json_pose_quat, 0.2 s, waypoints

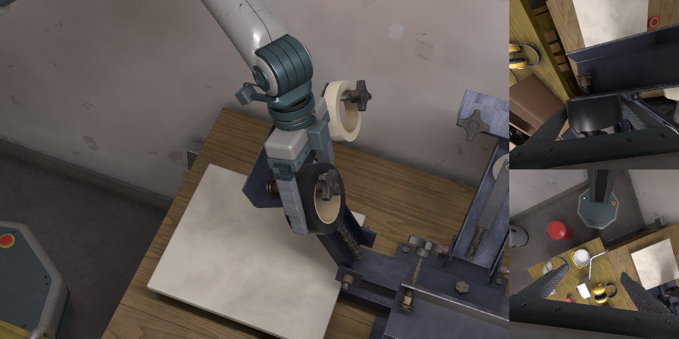R 522 25 658, 0 0 -100, 0 100 0, 128. L 735 564 522, 38 3 -92, -43 89 -14, 111. Camera 1174 54 1556, -43 37 -82, 61 79 4
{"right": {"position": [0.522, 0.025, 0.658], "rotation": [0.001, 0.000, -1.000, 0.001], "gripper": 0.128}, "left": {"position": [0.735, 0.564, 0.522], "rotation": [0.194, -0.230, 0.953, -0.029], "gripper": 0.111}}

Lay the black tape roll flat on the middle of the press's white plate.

{"right": {"rotation": [0.000, 0.000, -1.000, 0.000]}, "left": {"position": [0.733, 0.560, 0.558], "rotation": [0.196, -0.235, 0.952, -0.028], "gripper": 0.101}}
